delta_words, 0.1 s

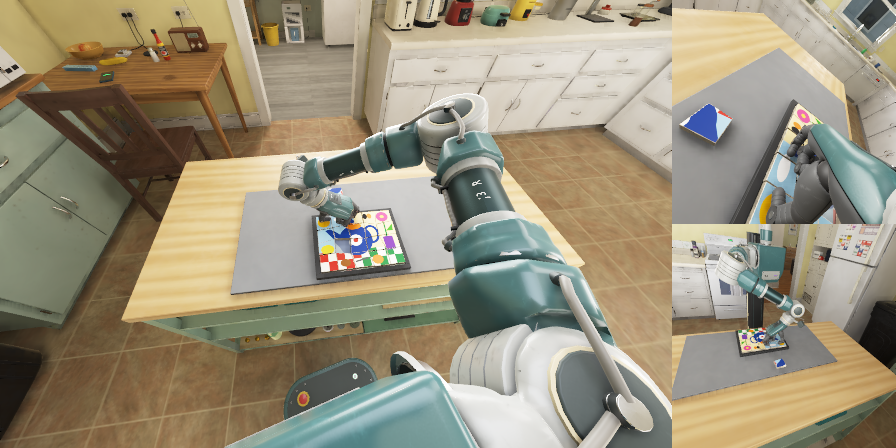R 7 551 412, -1 100 3, 99 0 13, 28, tips 16 17 107, 16 76 108, 6 44 70, -10 40 62, -22 40 54. Base. Camera 578, 0 81 58, 100 0 0

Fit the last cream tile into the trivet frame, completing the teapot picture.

R up 8 away 4 open 1t499498501i499502501m500500501r500500502l500500501 B500500500
